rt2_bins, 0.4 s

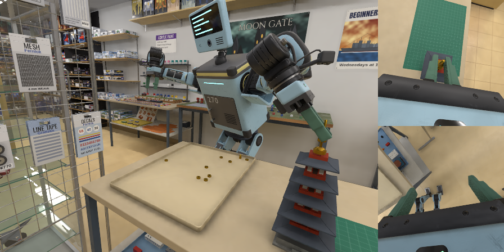R 438 -278 314, 17 0 -98, 0 -100 -1, 110. L 516 720 277, -20 61 -77, 95 32 0, 14. Base. Camera 976 865 386, -58 -78 -25, -81 59 3

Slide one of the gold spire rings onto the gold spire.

0 128 128 128 128 128 128 0 128 127 121 128 128 128 255 128 128 128
